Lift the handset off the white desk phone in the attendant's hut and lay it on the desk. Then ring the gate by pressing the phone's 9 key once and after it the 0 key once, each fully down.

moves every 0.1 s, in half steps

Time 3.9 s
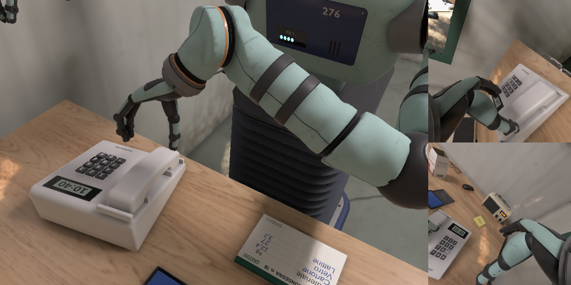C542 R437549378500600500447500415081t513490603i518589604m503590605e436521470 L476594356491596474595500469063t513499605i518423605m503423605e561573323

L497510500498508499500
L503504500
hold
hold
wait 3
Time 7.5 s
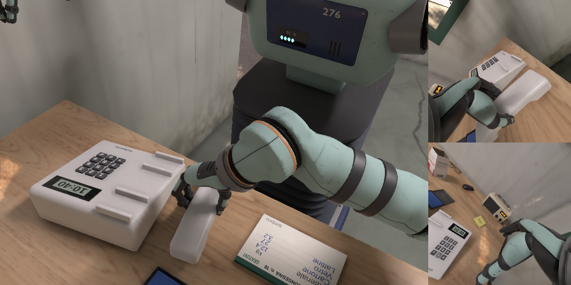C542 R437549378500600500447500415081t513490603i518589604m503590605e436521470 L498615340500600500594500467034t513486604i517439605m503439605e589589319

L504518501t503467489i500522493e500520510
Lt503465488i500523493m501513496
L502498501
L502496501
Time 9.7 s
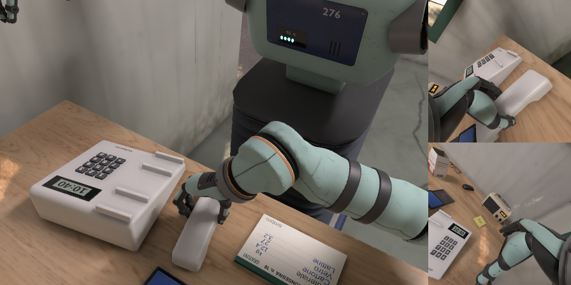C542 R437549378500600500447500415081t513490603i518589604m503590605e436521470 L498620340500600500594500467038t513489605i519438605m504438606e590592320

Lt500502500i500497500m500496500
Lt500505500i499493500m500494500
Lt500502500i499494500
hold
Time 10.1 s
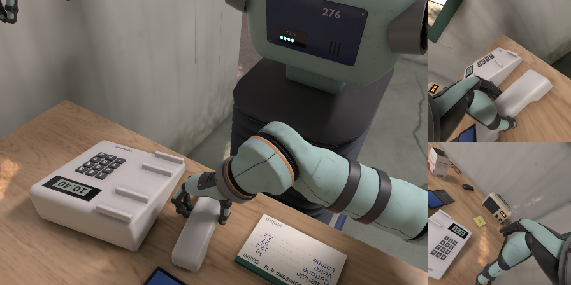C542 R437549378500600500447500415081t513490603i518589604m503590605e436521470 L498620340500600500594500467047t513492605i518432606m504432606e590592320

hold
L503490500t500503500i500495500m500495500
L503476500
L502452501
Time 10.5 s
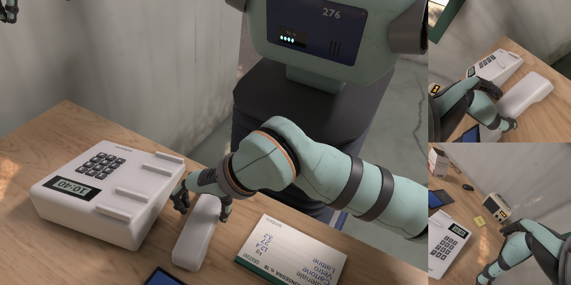C542 R437549378500600500447500415081t513490603i518589604m503590605e436521470 L498616339500600500594500467054t513494605i518427606m504427606e590591320

L503428502
L504424501
L502436501
L502458501
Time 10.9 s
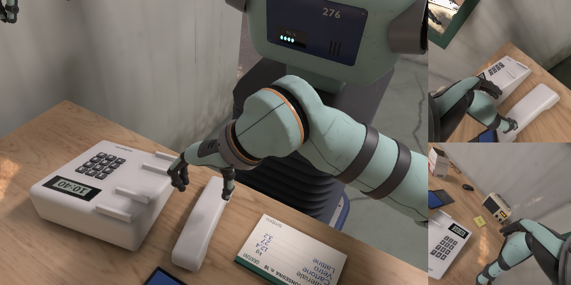C542 R437549378500600500447500415081t513490603i518589604m503590605e436521470 L498602340500600500594500467056t513495605i518427605m504427606e588582316

L502480501
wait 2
Lm500500499
Lt505497500i500496499m500499500
Lt529481498i501487498m500490500
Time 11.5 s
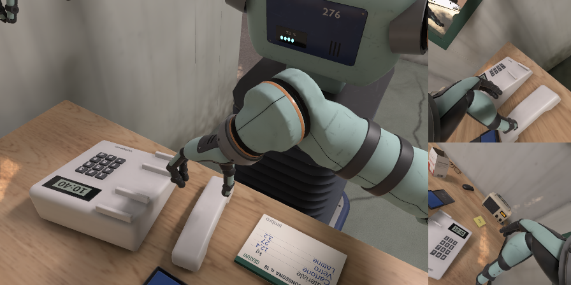C542 R437549378500600500447500415081t513490603i518589604m503590605e436521470 L498601340500600500594500467056t513495605i518427605m504427605e587580315

Lt545460487i503468489m500475500
Lt542442471i504463482m500459490
Lt513435461i503468480m500456481
Lt493450467i502483487m500469481
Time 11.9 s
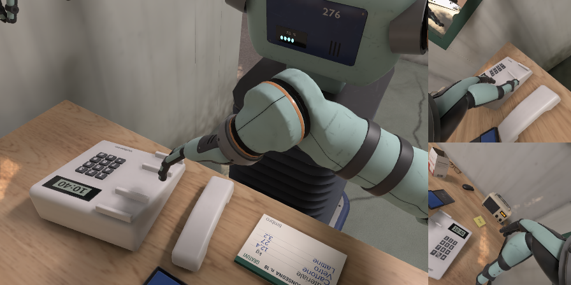C542 R437549378500600500447500415081t513490603i518589604m503590605e436521470 L498601340500600500594500467041t564442582i521389590m504388599e587580315

Lm500490493
Lt489490495i499502502m500500499
Lt495504504i494522516m499520512
Lt494518510i492549523m500562510
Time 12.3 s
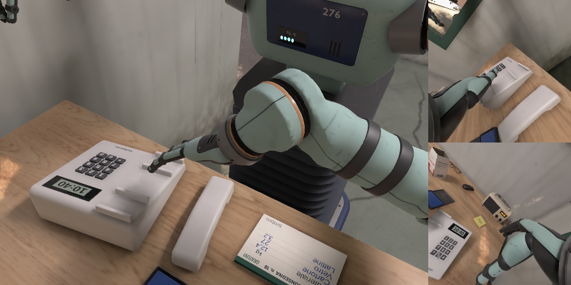C542 R437549378500600500447500415081t513490603i518589604m503590605e436521470 L498601340500600500594500467021t550415564i522384586m504377591e587580315

Lt486530510i494567517m501580485
Lt476538502i498557506m502567465
Lt475533498i500534498
Lt483521496i500512498m501508482
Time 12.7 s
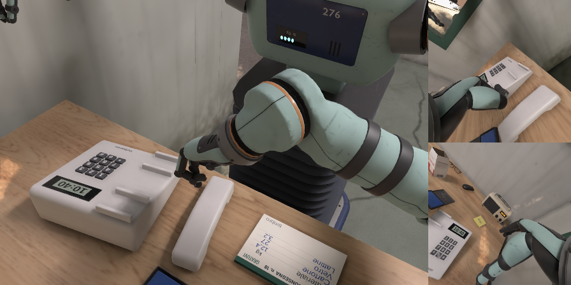C542 R437549378500600500447500415081t513490603i518589604m503590605e436521470 L498601340500600500594500467000t528451572i514454606m505462572e587580315

Lt491511497i500504499m500502494
Lt496505497m500501495
L492494507499500502500t498503497i500502500m500500496
L474492518498502506500t498502498i500502499
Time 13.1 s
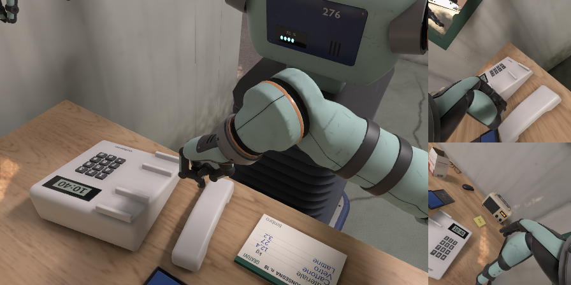C542 R437549378500600500447500415081t513490603i518589604m503590605e436521470 L497601340499600499594500467000t519462569i514457605m505464564e586580316

L453488529499502512500i500503499
L435486539498502516500i500501500e445520523
L428488546497502518500e437524530
L425492549498502519500
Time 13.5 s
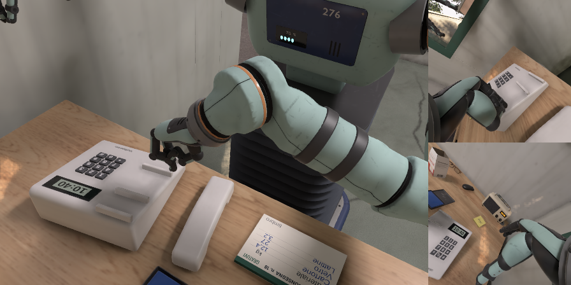C542 R437549378500600500447500415081t513490603i518589604m503590605e436521470 L486599346491600498593508465000t518463568i515460604m505463563e575583320

L425498549497502520500
L425502549497502520500
L427506547497502520500
L427512547497502520500
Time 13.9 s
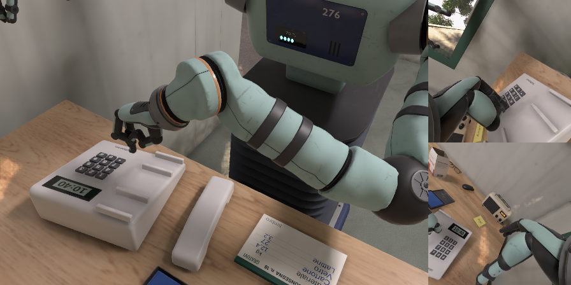C542 R437549378500600500447500415081t513490603i518589604m503590605e436521469 L468600357478597497591519463000t518463568i514460605m505463563e562587328

L429522544497502520500e456514542
L431532541497502520500e462508537
L445536529496500515500
L465538516
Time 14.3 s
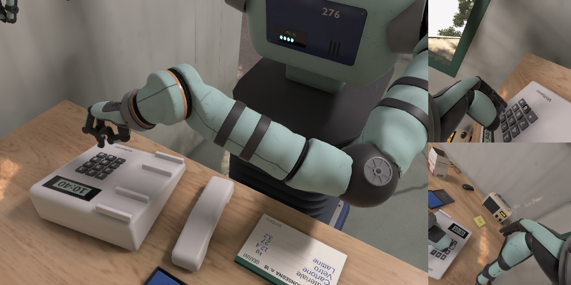C542 R437549378500600500447500415081t513490603i518589604m503590605e436521469 L452606366465594495587530461000t518463568i514460605m505463563e554589337

L482530507500500503500
L494516501
L501506498
hold
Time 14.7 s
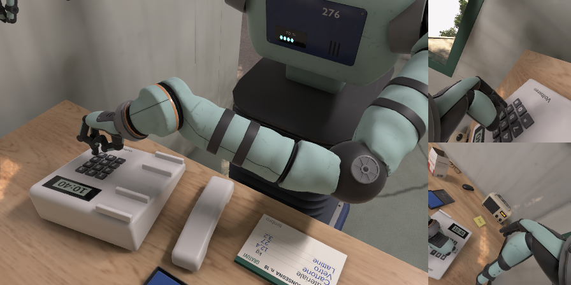C542 R437549378500600500447500415081t513490603i518589604m503590605e436521469 L448612367464593495586532461000t518463568i514460605m505463563e553591339

hold
hold
L502500501
L503504500
L501506498
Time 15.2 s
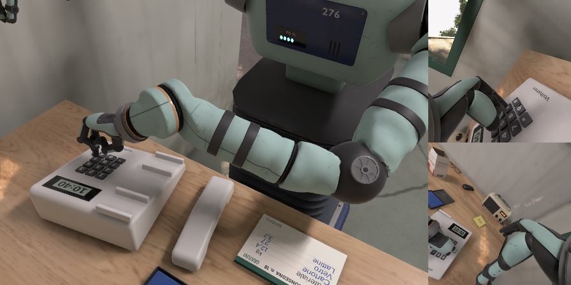C542 R437549378500600500447500415081t513490603i518589604m503590605e436521469 L448613367464593495586532461000t518463568i514460605m505463563e553592339

L500506497
L501506498
L501508498
L501508498
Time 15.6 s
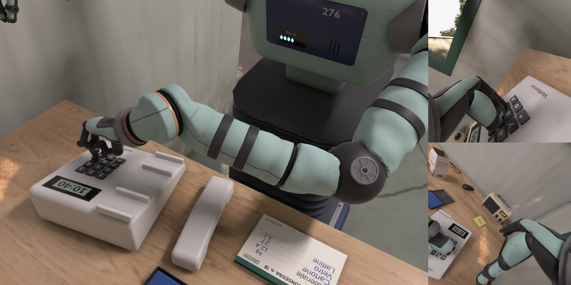C542 R437549378500600500447500415081t513490603i518589604m503590605e436521469 L448614366463593495586532461000t518463568i514460605m505463563e553592340

L502498501
hold
Li500501500
L503498500
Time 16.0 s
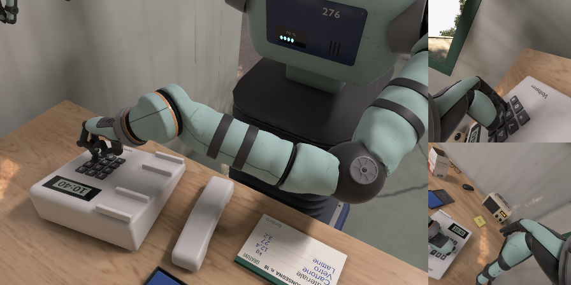C542 R437549378500600500447500415081t513490603i518589604m503590605e436521469 L447614366464593495586532461000t518463568i515460604m505463563e553592340

hold
hold
L503496500
L505486504
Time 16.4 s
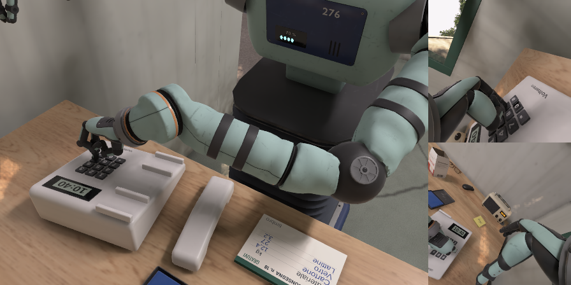C542 R437549378500600500447500415081t513490603i518589604m503590605e436521469 L448614366464593495586532461000t518463568i514460604m505463563e553592340

L510478507
L525486514
L538500519
L532508514
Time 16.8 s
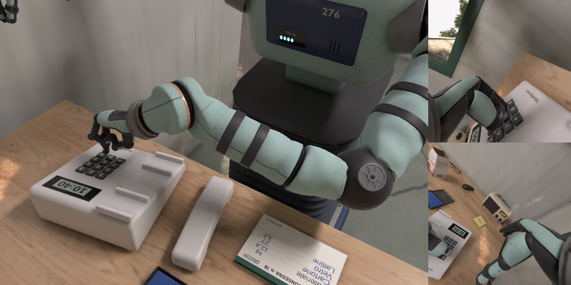C542 R437549378500600500447500415081t513490603i518589604m503590605e436521469 L453613369463593495586532461000t518463568i515461604m505463563e556594338

L518514503
L507518498
L502518497
L501510498
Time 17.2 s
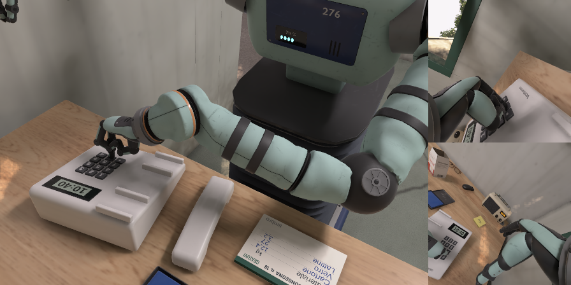C542 R438549378500600500447500415081t513490603i518589604m503590605e436521470 L454616369463593495586532461000t518463568i515460604m505463563e558596338

L501504498i500499500
L502484504i500499500
L507456510i500498501
L526424515i500498501
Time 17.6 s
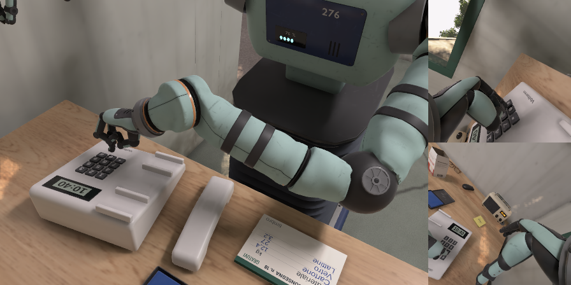C542 R437549378500600500447500415081t513490603i518589604m503590605e436521469 L455610370464593495587532461000t518463568i515461604m505463563e557595338

L549408512i500498501
L560412497
L558428486
L536458489
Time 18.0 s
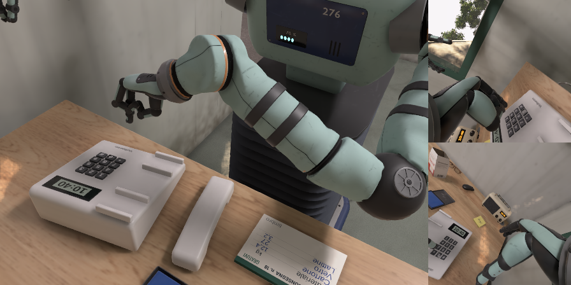C542 R438549378500600500447500415081t513490603i518589604m503590605e436521469 L466593369463593495586532461000t518463568i515459605m505463563e561588330

L512484497
hold
hold
hold
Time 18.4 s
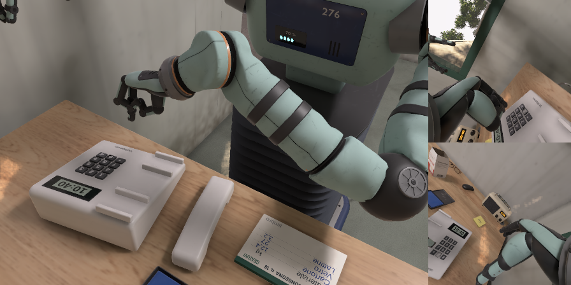C542 R437549378500600500447500415081t513490603i518589604m503590605e436521470 L467593369464593495586532461000t518463568i515459605m505463563e562587329

Lt500499507i499493502m500500503
Lt498507525i499477504m499496519
Lt496527536i501466503m498477537
Lt496543529i503460498m499456538
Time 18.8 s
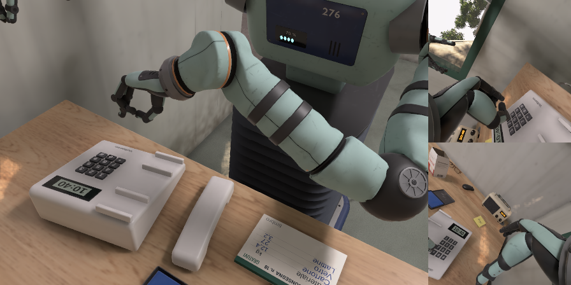C542 R437549378500600500447500415081t513490603i518589604m503590605e436521469 L467593369464593495586532461017t515475597i515435609m505455590e562587329

Lt497540514m501456524
Lt499527502i502482496m499470508
Lm500482500
Lt500506499i501497499
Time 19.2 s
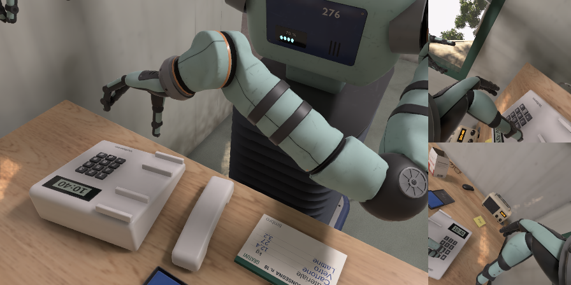C542 R437549378500600500447500415081t513490603i518589604m503590605e436521470 L467593369464593495586532461081t513509604i517411604m504414605e562587329

hold
hold
hold
hold
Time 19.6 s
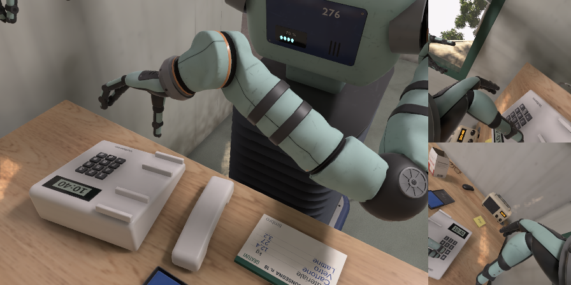C542 R437549378500600500447500415081t513490603i518589604m503590605e436521470 L467593369464593495586532461081t513511603i518411604m504410605e562587329

hold
hold
hold
hold
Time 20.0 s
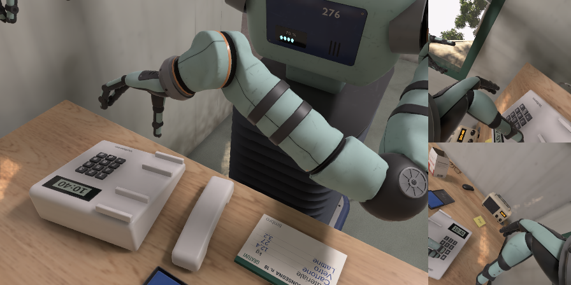C542 R437549378500600500447500415081t513490603i518589604m503590605e436521470 L467593369464593495586532461081t513511603i518411604m504410605e562587329

done
